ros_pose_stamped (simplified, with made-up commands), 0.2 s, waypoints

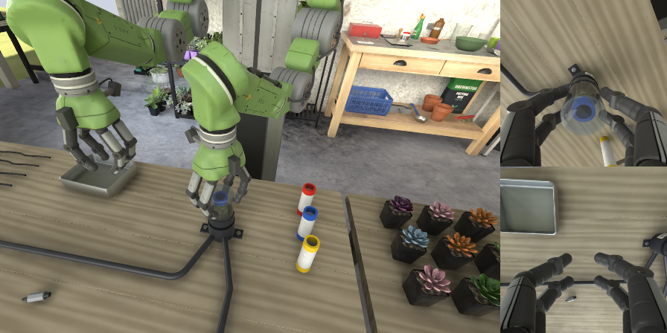R 512 -210 165, 0 0 -100, 0 100 0, 30, tips 18 -23 147, 18 23 146, -18 23 146, -18 -23 146. L 515 22 107, 0 0 -100, -82 58 0, 42, tips 19 29 146, 18 -29 146, -18 -30 146, -18 30 146. Base. Camera 842 121 477, -77 -10 -63, -17 98 5
right_pose: {position: {x: 0.5117, y: -0.2104, z: 0.1653}, orientation: {x: 0.000, y: -1.000, z: 0.000, w: 0.001}}
right_gripper: {position: 0.0298}
right_thumb: {thumb_x: 0.0184, thumb_y: -0.0230, thumb_z: 0.1468}
right_index: {index_x: 0.0184, index_y: 0.0227, index_z: 0.1464}
right_middle: {middle_x: -0.0184, middle_y: 0.0227, middle_z: 0.1464}
right_ring: {ring_x: -0.0184, ring_y: -0.0227, ring_z: 0.1464}
left_pose: {position: {x: 0.5151, y: 0.0223, z: 0.1068}, orientation: {x: 0.460, y: -0.888, z: 0.001, w: 0.001}}
left_gripper: {position: 0.0425}
left_thumb: {thumb_x: 0.0188, thumb_y: 0.0291, thumb_z: 0.1459}
left_index: {index_x: 0.0184, index_y: -0.0294, index_z: 0.1462}
left_middle: {middle_x: -0.0184, middle_y: -0.0300, middle_z: 0.1464}
left_ring: {ring_x: -0.0184, ring_y: 0.0302, ring_z: 0.1464}
base: {forward: 0.0000, left: 0.0000, turn_left: 0.000}

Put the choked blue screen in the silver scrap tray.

right_pose: {position: {x: 0.5118, y: -0.2104, z: 0.1653}, orientation: {x: 0.000, y: -1.000, z: 0.000, w: 0.000}}
right_gripper: {position: 0.0299}
right_thumb: {thumb_x: 0.0184, thumb_y: -0.0233, thumb_z: 0.1468}
right_index: {index_x: 0.0184, index_y: 0.0231, index_z: 0.1465}
right_middle: {middle_x: -0.0184, middle_y: 0.0231, middle_z: 0.1465}
right_ring: {ring_x: -0.0184, ring_y: -0.0231, ring_z: 0.1465}
left_pose: {position: {x: 0.5157, y: 0.0220, z: 0.1068}, orientation: {x: 0.221, y: -0.975, z: -0.001, w: 0.001}}
left_gripper: {position: 0.0443}
left_thumb: {thumb_x: 0.0188, thumb_y: 0.0296, thumb_z: 0.1459}
left_index: {index_x: 0.0184, index_y: -0.0295, index_z: 0.1461}
left_middle: {middle_x: -0.0184, middle_y: -0.0305, middle_z: 0.1464}
left_ring: {ring_x: -0.0184, ring_y: 0.0301, ring_z: 0.1464}
base: {forward: 0.0000, left: 0.0001, turn_left: 0.000}
